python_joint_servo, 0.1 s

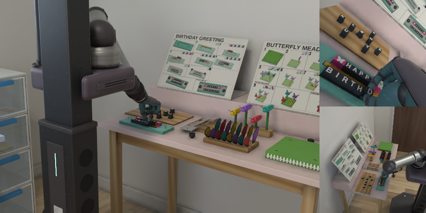R joints -47 84 -30 137 5 -71 50, 369 19 40, 14 0 -99, 99 -1 14, 2, tips 16 34 124, 16 58 125, 7 45 63, -10 43 56, -22 42 51. Torso joints 770. Base. Camera -1005 -1055 589, 77 57 -27, 60 -80 2
arm.servo_j([-0.817, 1.462, -0.520, 2.388, 0.083, -1.231, 0.865])
arm.gripper.move(0.002)
arm.move_thumb(0.016, 0.034, 0.124)
arm.move_index(0.016, 0.058, 0.125)
arm.move_middle(0.007, 0.045, 0.063)
arm.move_ring(-0.010, 0.043, 0.056)
arm.move_little(-0.022, 0.042, 0.051)
torso.move(0.770)
base.move(0.000, 0.000, 0.000)

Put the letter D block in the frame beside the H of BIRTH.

arm.servo_j([-0.818, 1.476, -0.507, 2.381, 0.098, -1.236, 0.861])
arm.gripper.move(0.000)
arm.move_thumb(0.018, 0.045, 0.121)
arm.move_index(0.017, 0.049, 0.122)
arm.move_ring(-0.011, 0.043, 0.055)
arm.move_little(-0.021, 0.041, 0.051)
